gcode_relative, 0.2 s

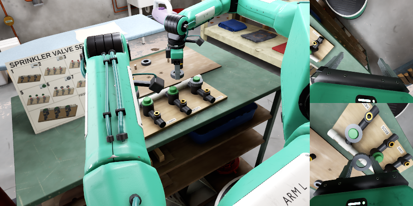R 522 -200 127, 1 0 -100, -30 95 0, 55. L 500 286 240, 0 0 -100, 0 100 0, 110. Base. Camera 255 620 629, 34 -72 -61, -93 -37 -8

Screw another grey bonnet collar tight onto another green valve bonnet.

T1 G91 G1 X0.0 Y33.9 Z-2.3 A-0.2 B0.1 C15.3 S46.5
